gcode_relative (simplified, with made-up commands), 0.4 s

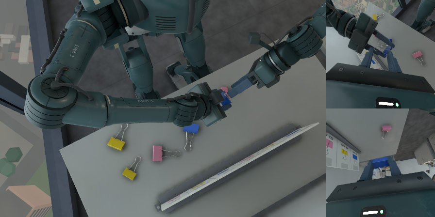R 376 -2 185, -1 71 -71, -100 0 1, 40. L 376 22 248, 0 -71 -71, -35 66 -66, 39. Base. Camera 495 -271 1003, -21 12 -97, 47 88 1

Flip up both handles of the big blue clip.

T1 G91 G1 X0.0 Y0.0 Z0.0 A0.0 B0.0 C0.0 S0.9
T2 G91 G1 X-0.4 Y11.8 Z-26.9 A1.2 B-11.4 C-11.5 S39.0
